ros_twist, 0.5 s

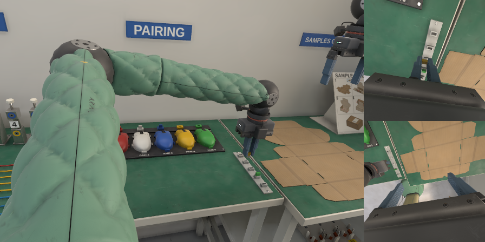R 644 -439 332, 0 0 -100, 0 -100 0, 110. L 684 -210 68, 0 0 -100, -3 -100 0, 14. Base. Camera 123 217 494, 85 -27 -45, -27 -96 8

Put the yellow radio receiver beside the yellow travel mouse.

right_twist: {linear: {x: 0.001, y: 0.001, z: 0.000}, angular: {x: 0.00, y: 0.00, z: 0.00}}
right_gripper: {position: 0.110}
left_twist: {linear: {x: 0.244, y: 0.133, z: 0.012}, angular: {x: 0.06, y: 0.13, z: 0.00}}
left_gripper: {position: 0.000}
cmd_vel: {linear: {x: 0.000, y: 0.000}, angular: {z: 0.000}}
